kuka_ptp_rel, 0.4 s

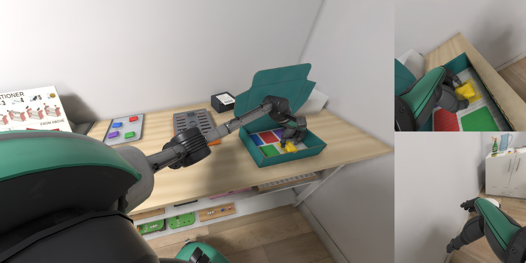R joints -10 10 1 143 131 104 -59, 354 -407 100, 65 -40 -64, -53 -85 -1, 96, tips 15 -12 123, 21 106 124, 4 106 125, -13 107 122, -28 104 102. L joints 64 8 -42 56 54 -65 -12, 648 -1 27, -10 -11 -99, -75 66 0, 28, tips 15 -17 125, 15 -76 125, 7 -44 74, -10 -41 66, -21 -39 59. Torso joints 235. Base. Head 38 36. Camera 128 53 473, 56 49 -67, 61 -79 -8

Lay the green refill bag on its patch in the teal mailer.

L: PTP_REL {A1 0.17, A2 0.12, A3 0.04, A4 0.50, A5 -0.03, A6 -0.45, A7 0.38}
L: GRIP(34.2)
L: SET_index({index_x 0.1, index_y -0.7, index_z 0.9})
